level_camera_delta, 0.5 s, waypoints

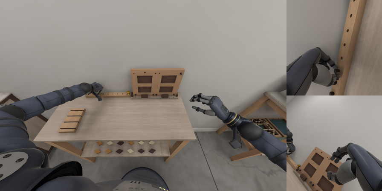R 258 386 302, -62 50 61, -36 -87 35, 32, tips 15 24 124, 24 70 125, 6 70 126, -10 40 66, -22 39 60. L -380 577 565, -44 86 25, -49 0 -87, 1, tips 15 -34 124, 16 -57 125, 6 -44 73, -10 -40 64, -21 -39 58. Base. Head 12 47. Camera 616, 0 73 68, 100 0 0

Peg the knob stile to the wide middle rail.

R500500500500500500501t500501500i500500500r500500500l500500500 L505459494502504505499t501495499i501504499m500500494r500499495l500499496 B500500500 E501500
